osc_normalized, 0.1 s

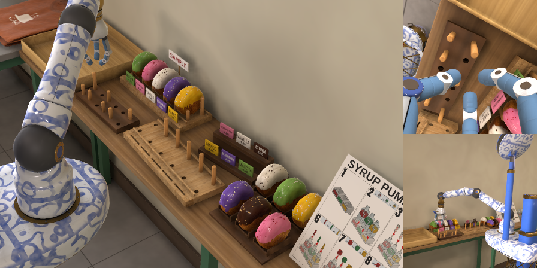R 456 464 146, -1 0 -100, 100 -6 -1, 24, tips 0 -21 146, 17 10 147, -17 10 147. Base. Camera -320 -1092 1170, 49 62 -61, 80 -60 3

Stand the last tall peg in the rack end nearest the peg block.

[-0.004, 0.016, -0.057, 0.004, -0.005, -0.002, 0.65, 0.000, 0.000, 0.000, 0.000, 0.000, 0.000, 0.000, 0.000, 0.000, 0.000, 0.000, 0.000]
